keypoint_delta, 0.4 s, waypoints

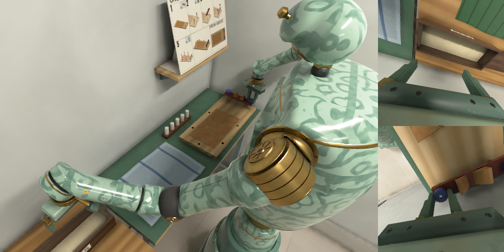R 416 795 1142, 1 100 0, -67 1 74, 31. L -324 702 367, -22 97 13, -49 1 -87, 110. Base. Camera 882, 4 67 74, 100 -6 0

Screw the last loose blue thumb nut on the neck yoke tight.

R498500499464501518532501483 L499500500 B500500500
